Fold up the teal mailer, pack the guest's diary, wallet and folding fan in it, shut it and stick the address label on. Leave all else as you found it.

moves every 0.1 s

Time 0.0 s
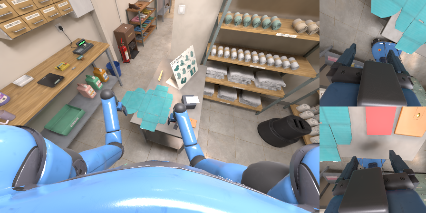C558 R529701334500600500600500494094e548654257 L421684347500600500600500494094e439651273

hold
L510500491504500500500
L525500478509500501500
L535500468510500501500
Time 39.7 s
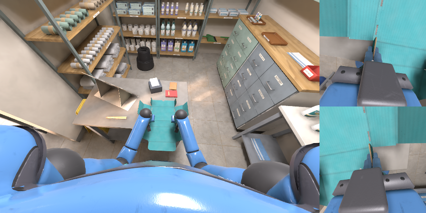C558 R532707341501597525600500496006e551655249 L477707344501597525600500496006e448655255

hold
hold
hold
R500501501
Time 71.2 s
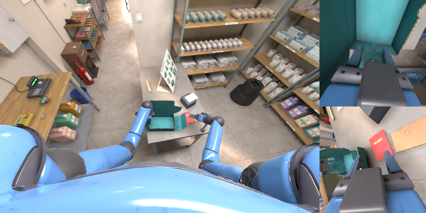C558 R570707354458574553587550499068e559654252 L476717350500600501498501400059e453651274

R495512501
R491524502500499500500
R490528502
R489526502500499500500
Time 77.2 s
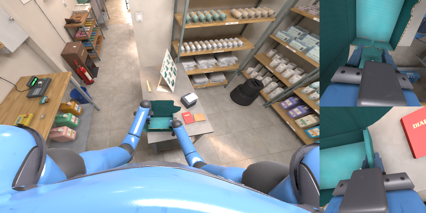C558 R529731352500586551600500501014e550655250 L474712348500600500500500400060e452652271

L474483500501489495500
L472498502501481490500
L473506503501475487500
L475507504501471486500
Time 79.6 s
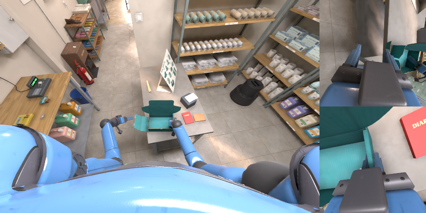C558 R529731353500586551600500501013e550655251 L429719354542573554587450500068e441655255

L506518502500500499500
L523507501
L534497501499500498500
L535491501500500498500
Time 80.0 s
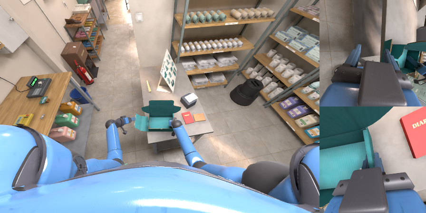C558 R529731353500586551600500501013e550655251 L437722355544573553586448500068e442655254

L534490501500500498500
L534494500
L534495501
L537496501
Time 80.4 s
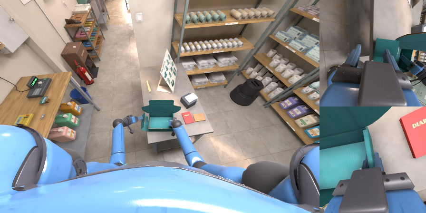C558 R529731353500586551600500500013e550655251 L454718355545572553585447501068e445655249

L539497501
L541498501
L538499500
L531498500
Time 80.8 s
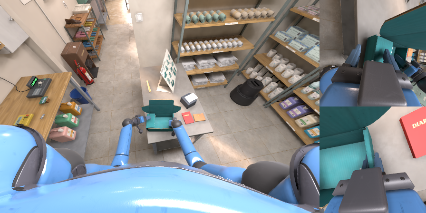C558 R529731353500586551600500500013e550655251 L469717355544572554585447501068e445655246

L525497501500501501500
L522498501500501503500
L516500501500500507492
L508502501500500512500
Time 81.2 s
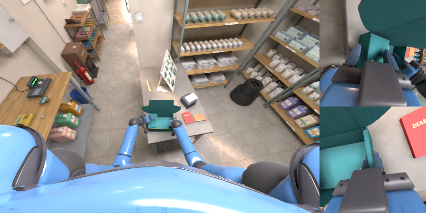C558 R529731353500586551600500500013e550655251 L479716355539575554589454501068e445655246

L503504501500500516485
L500506501499500517500
L499506502499500517480
L499506502500500517500
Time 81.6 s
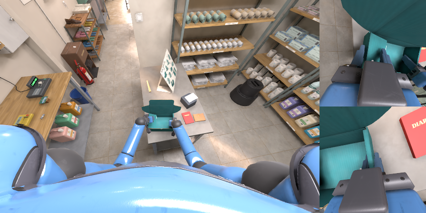C558 R529731353500586551600499500013e550655251 L478718355518583553598478501047e446655248

L500508501500501517495
L499510500499501517500
L499512501499500513497
L498513501
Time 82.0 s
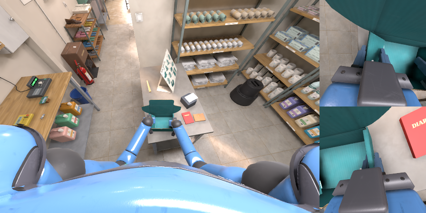C558 R529731353500586551600500500013e550655251 L478720355500585553600500500041e447655252

L499518500500500501500
L499519500
L499516499
L499514500
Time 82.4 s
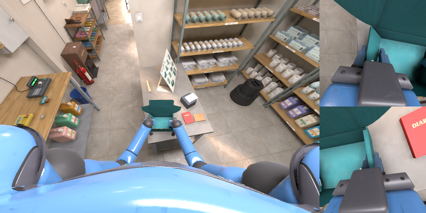C558 R529731353500586551600500500013e550655251 L477727354500585553600500500040e448655252

L498511500500500500485
L496506500
L493504499499500500460
R501506501503500500500 L490504499
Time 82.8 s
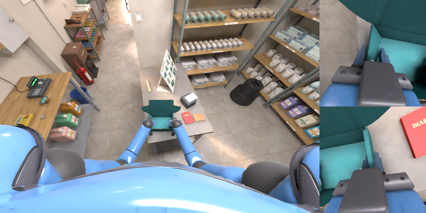C558 R528731353499586551600500501013e549655251 L476729354500585553600500501036e447655253

L490504499
L492504500
L498502500
L499501500
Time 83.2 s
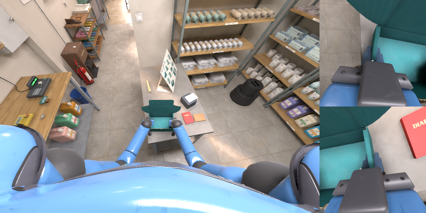C558 R529731353500586551600500501013e550655251 L474729354500585553600499501014e448655252

L500500500
L500498500
hold
hold
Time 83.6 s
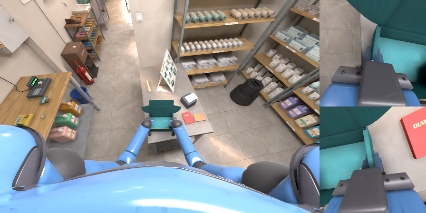C558 R529731353499586551600500501013e550655251 L474729354500585553600500501013e447655251

hold
hold
hold
L500505501500500499508
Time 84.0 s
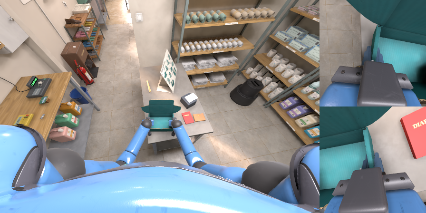C558 R529731353499586551600500501013e550655251 L474729354499585553600500501013e447655251

L501510500
L501514500500500501500
L500518500500500501508
L500521500
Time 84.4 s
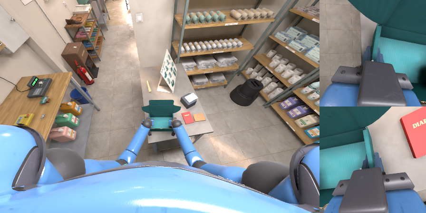C557 R529731354500586551600500500013e550655253 L474730355499585553600500501014e448655254

L500522500500500502508
hold
L500519501
L500518501503500501500
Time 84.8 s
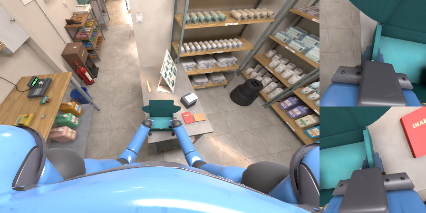C557 R529731354500586551600500500013e550655253 L474731355499586551600501500015e449655255

hold
hold
hold
hold
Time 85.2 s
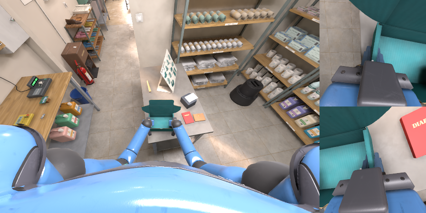C557 R529731354500586551600500500013e550655253 L474731355499586551600501500015e449655255

hold
hold
hold
hold
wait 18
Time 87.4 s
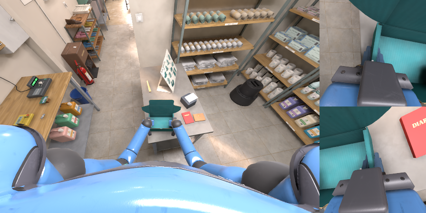C557 R529731354500586551600500500013e550655252 L474731355499586550600501500015e448655255

hold
hold
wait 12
R500505504503500500513 L500511501503500500512
R498504505 L500505501503500499500
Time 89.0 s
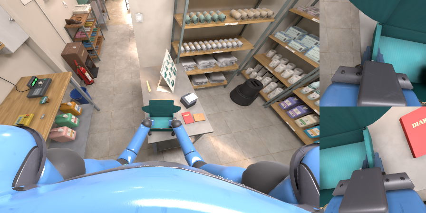C557 R529731353501586551600499500013e550655252 L474731354500587550600500500015e448655255

R498501505 L500501502
R499496504 L500496502
R500482503 L500482501
R500466502 L500467501
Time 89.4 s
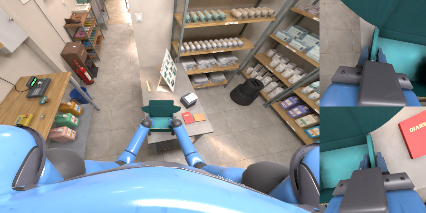C558 R528725353500585552600500500026e550655248 L474725353500585552600500500027e447655250

R500457500 L499457500
R504457499501500500540 L496457499
R524467501500500500540 L481472501
R545481503499500500540 L464489503
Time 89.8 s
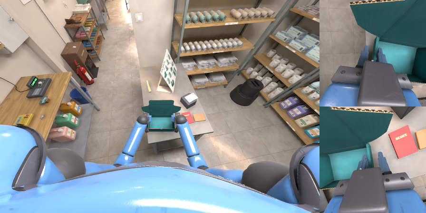C558 R535709354500585553600500500040e552655246 L468710354500585553600500500027e446655247

R553492506498499500540 L455497503
R552499508494498499540 L454497503
R544512512483493497532 L455496503
R535524515472489496500 L458497502
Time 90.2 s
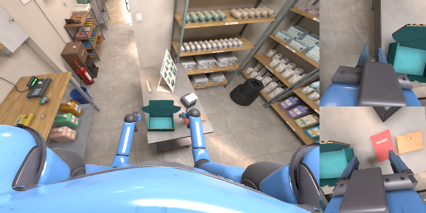C558 R554710357499591542600499506091e553655253 L451709355501585553600500500027e445655244

R526525515472489496500 L474499502
R520521512476491497500 L491501502
R518518509479492497500
R512510506486494498500
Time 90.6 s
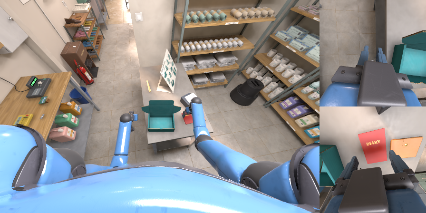C558 R565720362500600502597500523094e557645281 L444708355500585553600500500027e445655244

hold
hold
hold
hold
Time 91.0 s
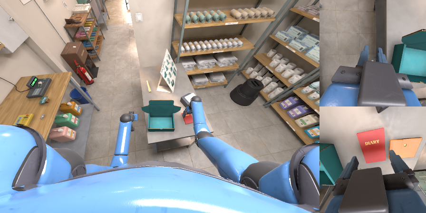C558 R565720363500600500597500524094e557643286 L444708355500585553600500500027e445655244

hold
hold
hold
L500500499
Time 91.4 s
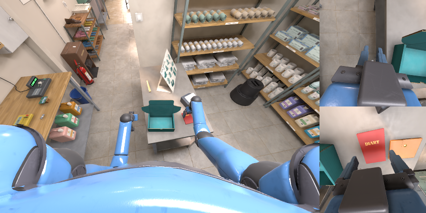C558 R565720363500600500597500524094e557643285 L444708355500585553600500500027e445655244

hold
hold
hold
R499519502
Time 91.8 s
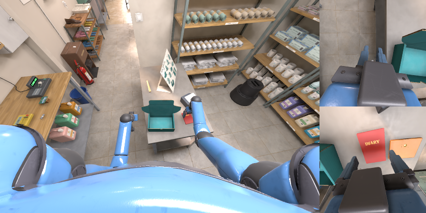C558 R565721363500600500597500524094e557643285 L444708355500585553600500500027e445655244

R498535504
R499533502500499500500
R500522501
R500512500
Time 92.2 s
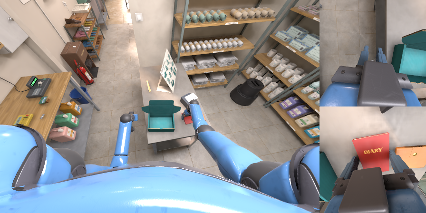C558 R565734364500600500597500525094e558638292 L444708355500585553600500500027e445655244

hold
hold
R500500499500500500460
R500500499500500500460
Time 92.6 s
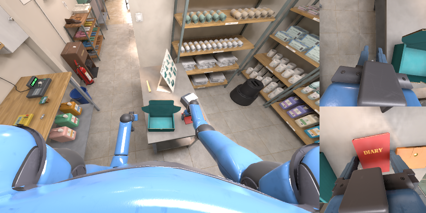C558 R565734364500600500597500525094e558638294 L444708355500585553600500500027e445655244

R500500500500500500460
hold
R500500500500500500490
R500500500500500500490
R500499500500500500490
R500492500
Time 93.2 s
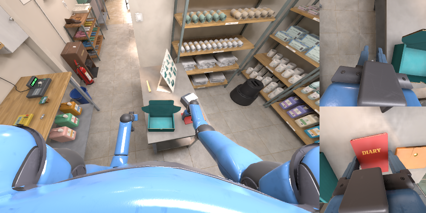C558 R565734364500600500597500525084e558638293 L444708355500585553600500500027e445655244

R500484500
R500474500
R500469499
R500479499
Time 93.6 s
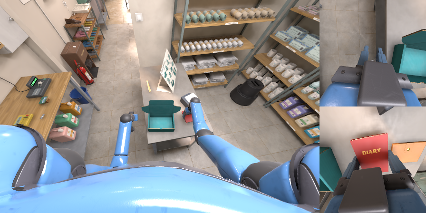C558 R565724364500600501597500525084e557642287 L444708355500585553600500500027e445655244

hold
R500500500
hold
R498498498500500501500
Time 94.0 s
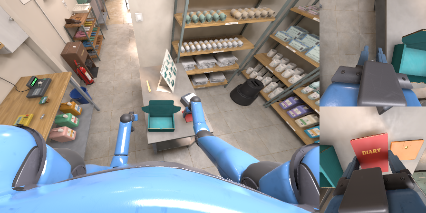C558 R565722363500600500597500525084e557642287 L444708355500585553600500500027e445655244

R491491485502497506500
R484483471505494512500
R476479464506492507500
R468478465505493495500
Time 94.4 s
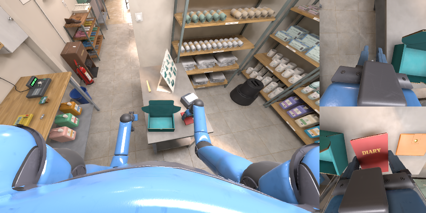C558 R558716353490599506594508532084e556650271 L444708355500585553600500500027e445655244

R459478470500499492500
R450479476492509500500
R445485487489516502500
R445494499492518494500
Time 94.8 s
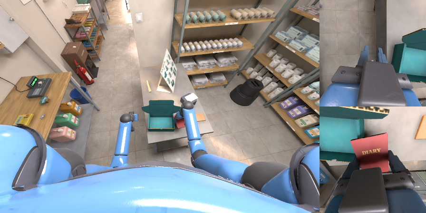C558 R541708344495600501597505525084e550652265 L444708355500585553600500500027e446655245

R445501507496516490500
R444505511501512493500
R443507512503508499500
R441508511503505504500
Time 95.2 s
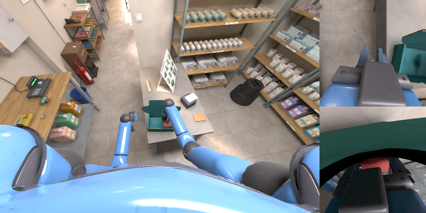C558 R513709347505600498600495503084e540648274 L444708355500585553600500500027e445655244

R454506508502503506500
R478503503
hold
hold
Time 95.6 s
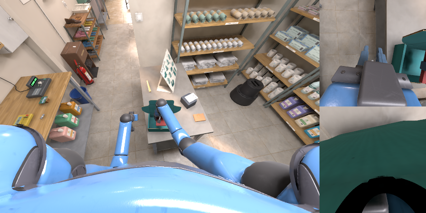C558 R501711349500600499600500500084e535645277 L444708355500585553600500500027e446655244

R501499500
hold
hold
R499499500
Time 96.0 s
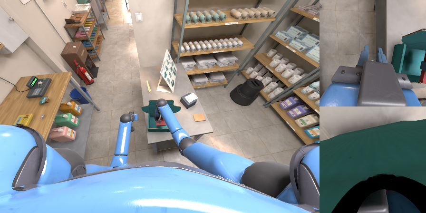C558 R501711349500600500600500500084e535645277 L444708355500585553600500500027e445655244

hold
R500499500
hold
hold
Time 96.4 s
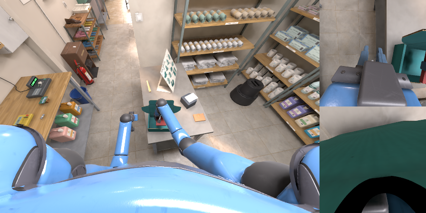C558 R501711349500600500600500500084e535645277 L444708355500585553600500500027e445655244

R500521500
R499541500
R500543499
R500535500501500500500
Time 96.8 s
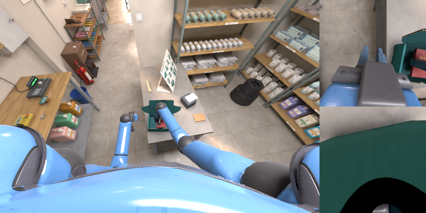C558 R501722349500600499600500500084e534644280 L444708355500585553600500500027e445655244

R500527500
R500519500501500500510
R500509499
R500502499
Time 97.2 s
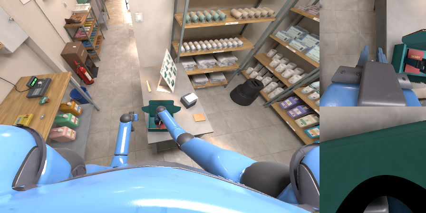C558 R501733349500600500600500500084e532642283 L444708355500585553600500500027e445655244

hold
hold
hold
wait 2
R500481500
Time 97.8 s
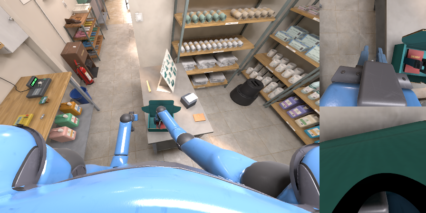C558 R501733349500600500600500500094e532642283 L444708355500585553600500500027e445655244

R500462500
R500451500
R504450499
R526467500499500500500
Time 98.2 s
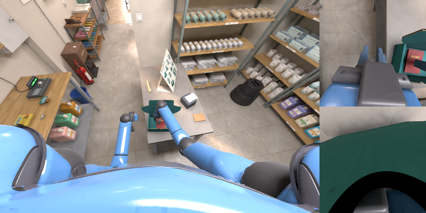C558 R501716349500600501600500500094e535646277 L444708355500585553600500500027e445655244

R549489502
R560500503
R561501503499498499500
R557502504499489498500
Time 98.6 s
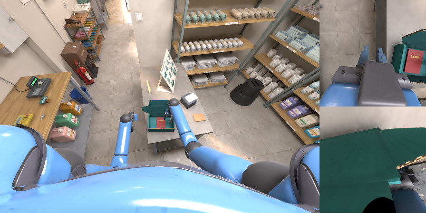C558 R525711350500600500600500502094e544649273 L444708355500585553600500500027e445655244

R553503506498478497500
R549506508496469495500
R547506510496463494500
R547506511496461494500
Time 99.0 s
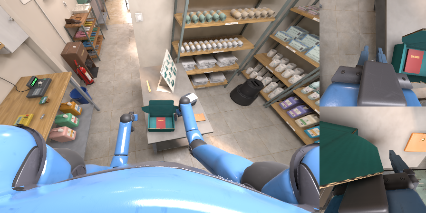C558 R547713354506600496590496544094e550648277 L444708355500585553600500500027e445655244

R548506511496461494500
R548506511495461494500
R547506511496461494500
R546506511496461494500
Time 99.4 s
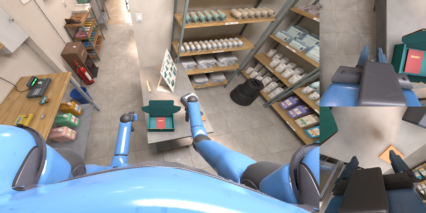C558 R568716359516599497549495587094e555645282 L444708355500585553600500500027e445655244

R546506511496461494500
R546506512496461494500
R543506512496464494500
R527503507498478496500
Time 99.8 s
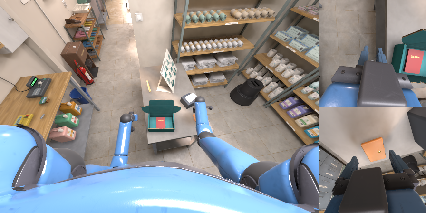C558 R588719363525597502494500600094e561643286 L444708355500585553600500500027e445655244

R509500503500492499500
hold
hold
hold
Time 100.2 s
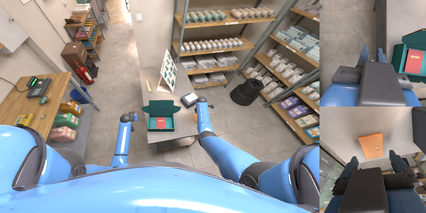C558 R590719364525597504487500599094e561642286 L444708355500585553600500500027e445655244

hold
R498518499
R497535498
R497533498500499500500
